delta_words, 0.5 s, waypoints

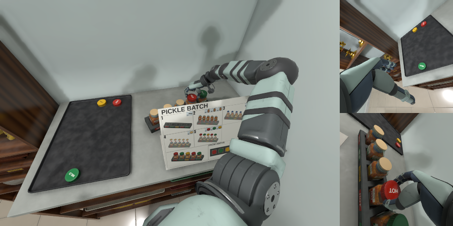R 134 521 588, 0 100 0, -93 0 37, 51, tips 13 8 105, 20 72 105, 6 72 105, -8 34 55. L -382 319 33, 0 100 0, 62 0 -78, 81, tips 13 10 103, 18 -89 104, 3 -89 105, -11 -90 102. Base. Head -39 49. Camera 640, 0 75 66, 100 0 0

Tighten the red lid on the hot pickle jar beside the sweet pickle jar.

R right 1 up 1 cw 23 close 17t501518498i499489500m500489499r500500495 L right 0 tipaway 0 B500500500 E500500
